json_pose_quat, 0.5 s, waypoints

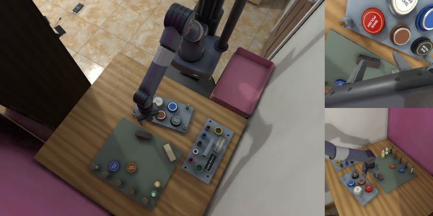R 577 -21 94, 11 11 -99, -74 67 -1, 72. Base. Camera 824 168 1116, -31 -14 -94, -44 90 1
{"arm": {"position": [0.577, -0.021, 0.094], "rotation": [0.072, -0.406, 0.910, 0.029], "gripper": 0.072}, "base": [0.000, 0.000, 0.000]}

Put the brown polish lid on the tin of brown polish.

{"arm": {"position": [0.767, -0.003, 0.077], "rotation": [0.196, -0.232, 0.952, 0.043]}}
